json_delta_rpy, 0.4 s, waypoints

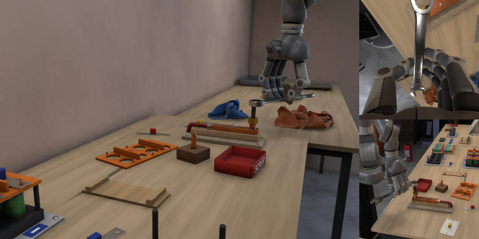R 404 -247 135, 5 -3 -100, 93 -36 6, 19, tips 0 -23 175, 30 20 178, 0 20 178, -30 20 178. Camera 158 736 286, 51 -83 -23, -85 -53 1

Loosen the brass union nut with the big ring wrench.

{"arm": {"position": {"x": 9.3, "y": -3.6, "z": -12.2}, "rotation": {"roll": -8.7, "pitch": 3.3, "yaw": -0.3}, "grip": 0.03, "thumb": {"thumb_x": 0.0, "thumb_y": 20.8, "thumb_z": -8.5}, "index": {"index_x": 0.0, "index_y": -11.6, "index_z": -4.0}, "middle": {"middle_x": 0.0, "middle_y": -11.6, "middle_z": -3.8}, "ring": {"ring_x": 0.0, "ring_y": -11.6, "ring_z": -3.9}}}
